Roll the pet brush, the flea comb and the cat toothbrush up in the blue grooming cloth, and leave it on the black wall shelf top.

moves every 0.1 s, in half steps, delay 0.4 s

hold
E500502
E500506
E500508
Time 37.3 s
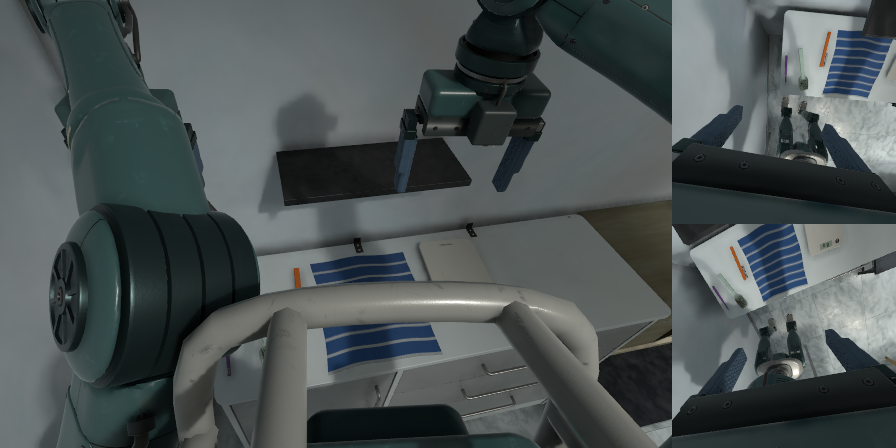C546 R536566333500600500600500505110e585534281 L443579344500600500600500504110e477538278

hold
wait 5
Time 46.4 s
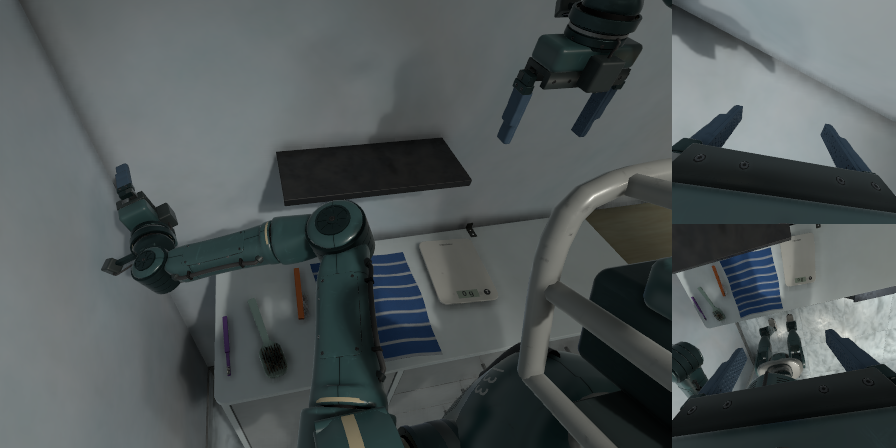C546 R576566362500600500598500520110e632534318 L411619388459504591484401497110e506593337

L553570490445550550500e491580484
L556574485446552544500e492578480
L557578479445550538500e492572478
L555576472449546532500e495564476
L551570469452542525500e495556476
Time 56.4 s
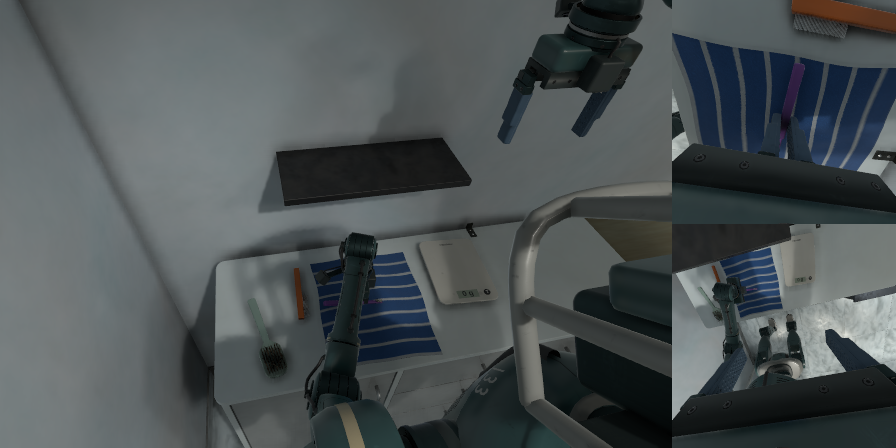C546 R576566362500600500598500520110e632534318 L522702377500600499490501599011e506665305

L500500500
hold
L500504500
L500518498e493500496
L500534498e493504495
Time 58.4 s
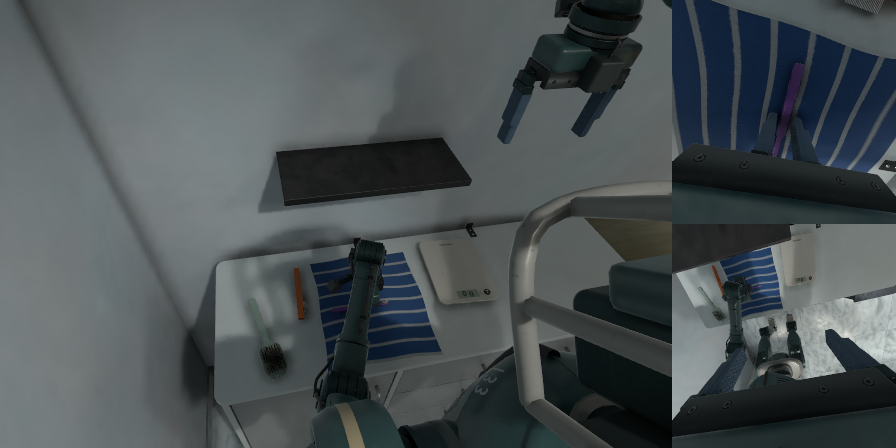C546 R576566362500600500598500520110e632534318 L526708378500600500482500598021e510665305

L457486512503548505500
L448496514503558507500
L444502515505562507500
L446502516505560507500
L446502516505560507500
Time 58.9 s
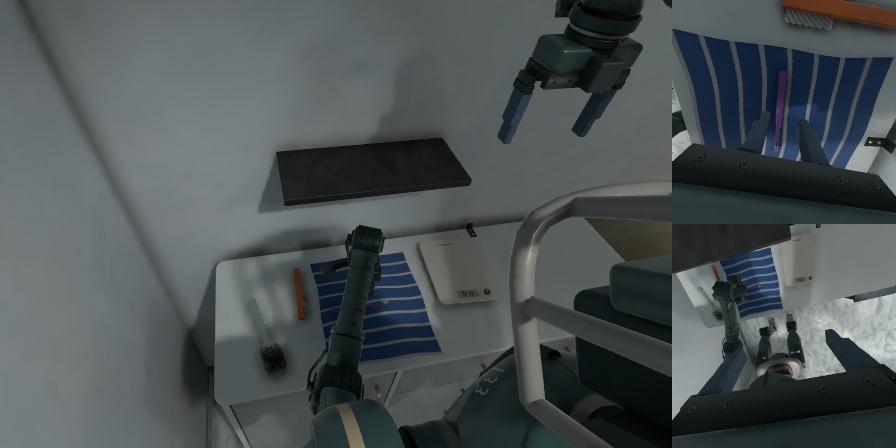C546 R576566362500600500598500520110e632534318 L521697379498600502500498600041e507663307

L446502516505562507500e440488496
L446502514505562507500
L444502515505562507500
L446502516505562507500
L448502514505560507500
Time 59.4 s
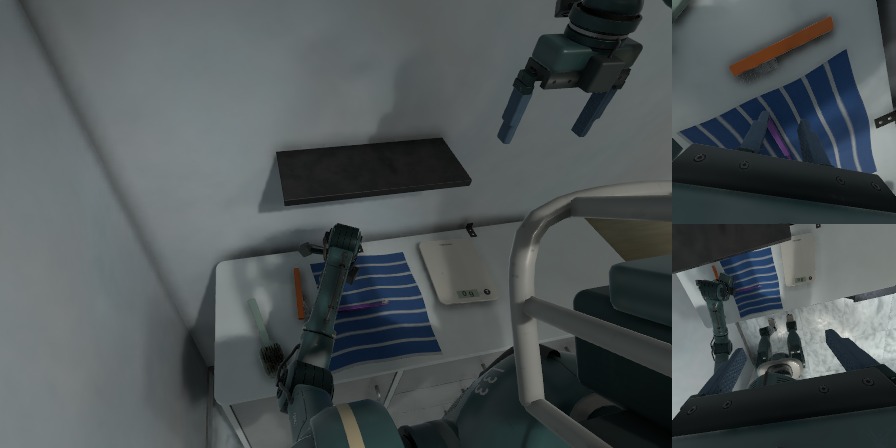C546 R576566362500600500598500520110e632534318 L507697383494599509553496585041e493661308

L448502514505558505500
L450502514505556505500
L463500511503544505500
L476500505501528504500
L489500504502514502500
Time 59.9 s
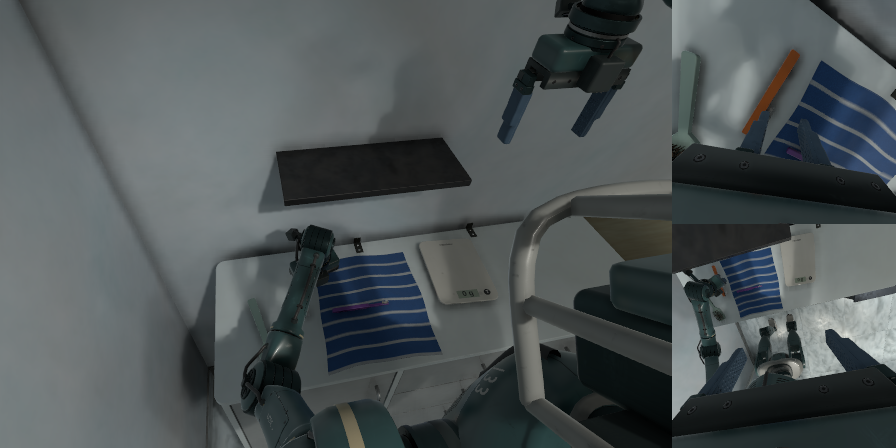C546 R576566362500600500598500520110e633534318 L491698388495598518592498538041e477657306

hold
hold
hold
L498516502500502500496
L495532505500506500500
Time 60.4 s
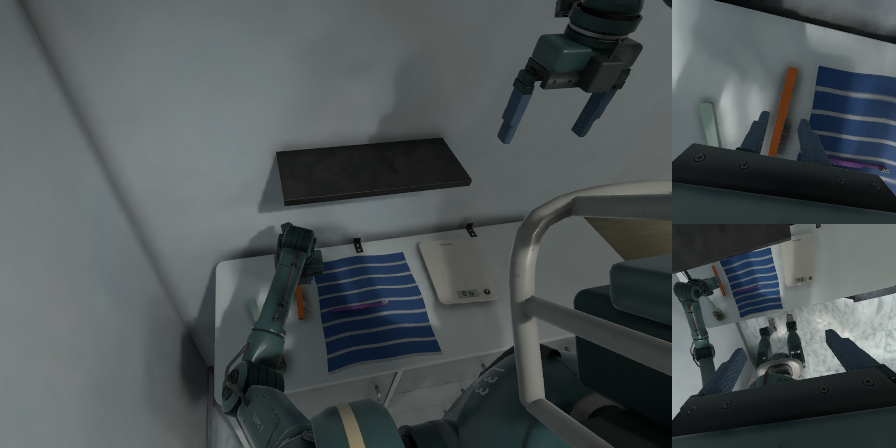C546 R576566362500600500598500520110e633534318 L485698389497598521599500515041e472655305

L495546507500506500500
L495548507500506500500
L497540504
L500526500500502500500
L500512500
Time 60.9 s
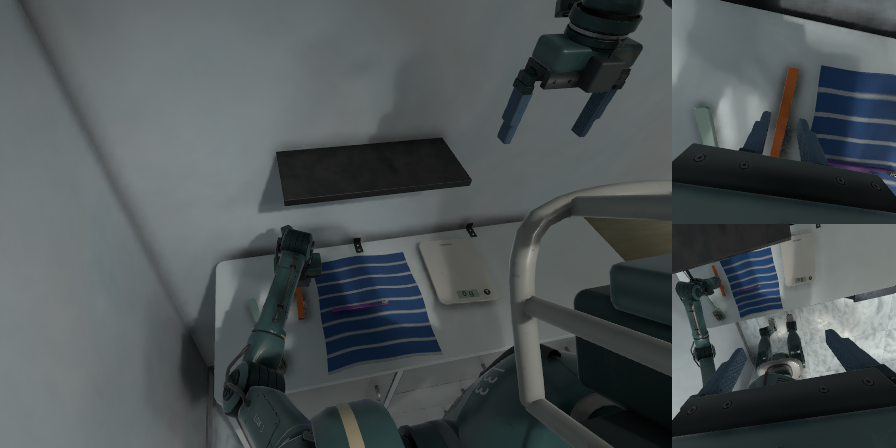C546 R576566362500600500598500520110e633534318 L485702390498598521599500513037e473656305

hold
hold
hold
L500504500
L500506500500500500463
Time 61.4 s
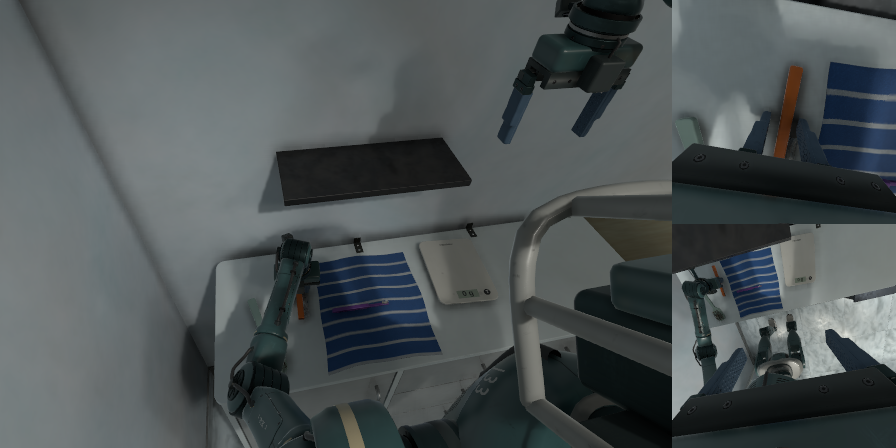C546 R576566362500600500598500520110e633534318 L484709391498598520599500510037e474656305

hold
hold
hold
hold
hold
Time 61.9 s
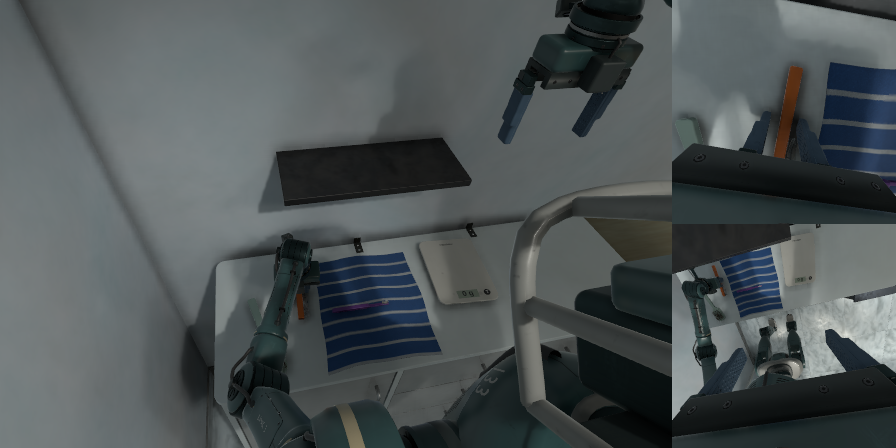C546 R576566361500600500598500520110e633534318 L484709391498598521599499510037e474656305

hold
hold
hold
hold
L496504499
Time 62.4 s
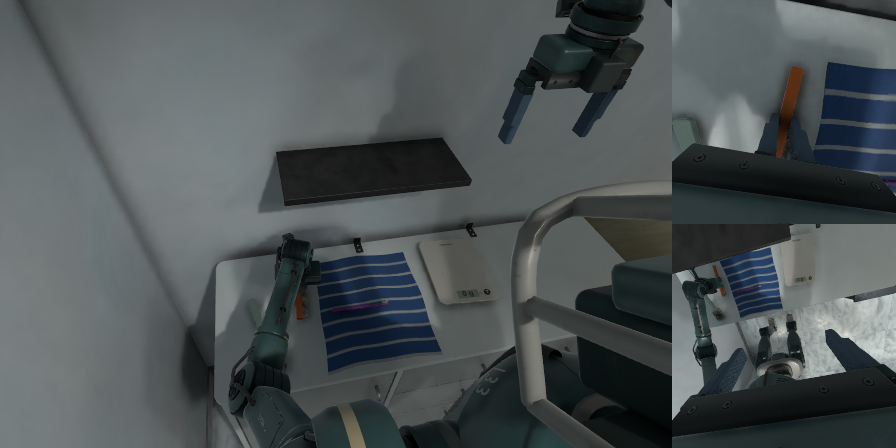C546 R576566362500600500598500520110e633534318 L485709391499598521600499510015e474656305

L496496499
L496482499
L500458500500498500500
L507442497500494500500
L516448491500482500500
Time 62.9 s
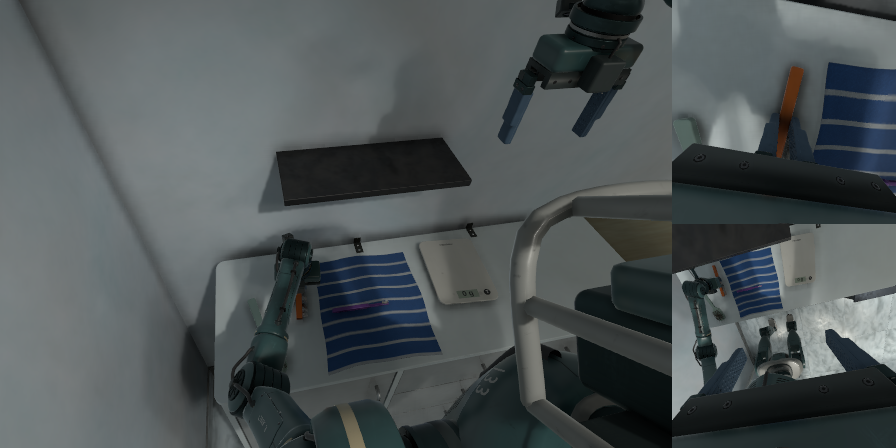C546 R576566362500600500598500520110e633534318 L484709391498598520599500510015e474656305

L527466487500468500500
L541488480500452500500
L550500475500442500500
L555506472500438502500
L555506472500438500500
